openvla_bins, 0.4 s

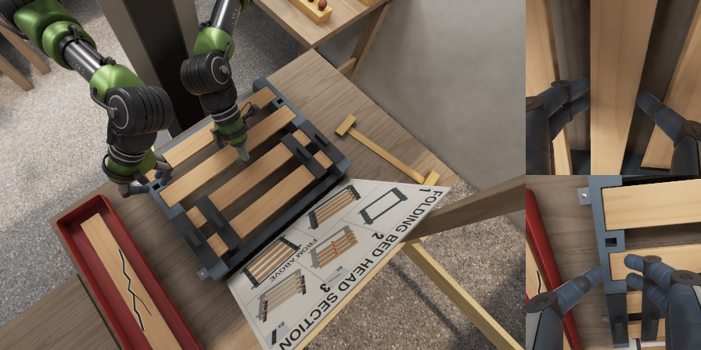R -251 20 631, -2 36 93, 76 -60 24, 22, tips 0 -19 144, 12 20 146, -12 21 146. L -81 -62 730, -7 37 93, 64 73 -24, 51, tips 0 35 145, 12 -34 147, -12 -34 147. Base. Camera 724, 4 -36 -93

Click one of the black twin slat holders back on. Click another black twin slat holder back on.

141 135 126 128 128 128 53 128 120 131 128 132 130 128 132 130 144 118 99 131 115 98 108 128 128 128 128 128 128 128 127 128 128 128 128
